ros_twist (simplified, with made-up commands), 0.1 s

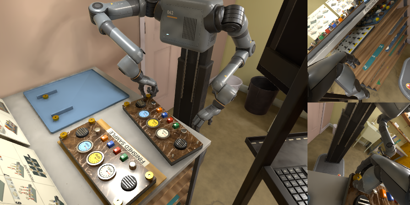R 368 -31 927, 0 0 -100, -84 54 0, 17, tips 18 30 123, 25 65 124, 6 64 124, -14 42 57. L 252 250 782, 0 0 -100, -87 50 0, 80, tips 17 2 123, 28 -94 124, 6 -95 125, -17 -96 121. Base. Camera 1061 503 1533, -65 -47 -60, -59 81 1

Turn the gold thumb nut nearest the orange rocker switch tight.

right_twist: {linear: {x: 0.000, y: 0.000, z: 0.000}, angular: {x: -0.03, y: 0.02, z: -1.83}}
right_gripper: {position: 0.002}
right_thumb: {thumb_x: -0.009, thumb_y: -0.011, thumb_z: 0.000}
right_index: {index_x: 0.000, index_y: 0.000, index_z: 0.000}
right_middle: {middle_x: 0.000, middle_y: 0.000, middle_z: 0.000}
right_ring: {ring_x: 0.000, ring_y: 0.000, ring_z: 0.000}
left_twist: {linear: {x: 0.000, y: 0.000, z: 0.000}, angular: {x: 0.00, y: 0.00, z: 0.00}}
left_gripper: {position: 0.080}
left_thumb: {thumb_x: 0.000, thumb_y: 0.000, thumb_z: 0.000}
left_index: {index_x: 0.000, index_y: 0.000, index_z: 0.000}
left_middle: {middle_x: 0.000, middle_y: 0.000, middle_z: 0.000}
left_ring: {ring_x: 0.000, ring_y: 0.000, ring_z: 0.000}
cmd_vel: {linear: {x: 0.000, y: 0.000}, angular: {z: 0.00}}
